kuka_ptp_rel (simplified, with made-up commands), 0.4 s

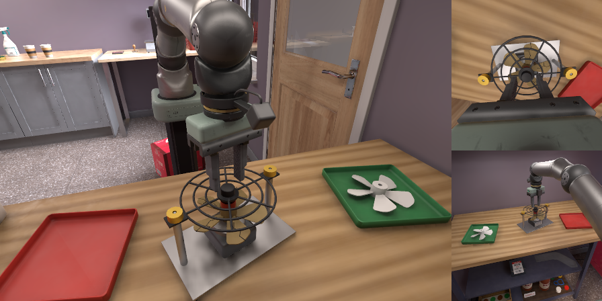R joints 2 63 12 37 -11 81 -14, 755 22 1007, 0 0 -100, 33 -95 0, 40. Torso joints 562. Base. Camera 1082 -63 1258, -84 22 -50, 27 96 -3

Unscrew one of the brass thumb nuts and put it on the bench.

PTP_REL {A1 0.19, A2 0.30, A3 -0.11, A4 2.09, A5 -0.01, A6 -2.37, A7 0.15}
GRIP(44.2)
